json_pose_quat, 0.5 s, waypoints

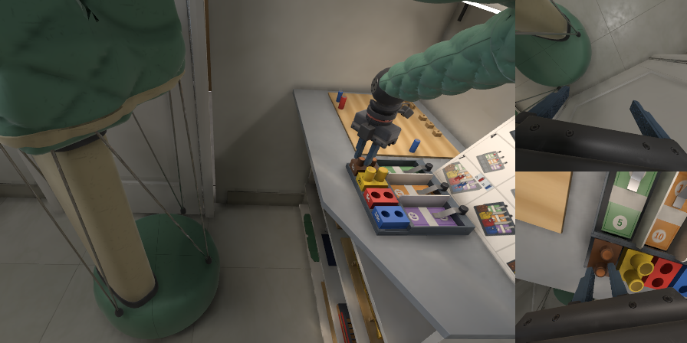R 390 -571 845, 0 0 -100, -30 -95 0, 25. L 13 352 656, 0 0 -100, 0 100 0, 110. Base. Camera -295 -707 1306, 61 44 -65, 63 -77 7
{"right": {"position": [0.390, -0.571, 0.845], "rotation": [0.000, 0.988, -0.154, 0.002], "gripper": 0.025}, "left": {"position": [0.013, 0.352, 0.656], "rotation": [0.000, 0.000, -1.000, -0.002], "gripper": 0.110}, "base": [0.000, 0.000, 0.000]}

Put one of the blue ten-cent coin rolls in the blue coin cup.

{"right": {"position": [0.452, -0.595, 0.872], "rotation": [0.000, 0.988, -0.154, 0.003], "gripper": 0.034}, "left": {"rotation": [0.000, 0.000, -1.000, -0.001]}}
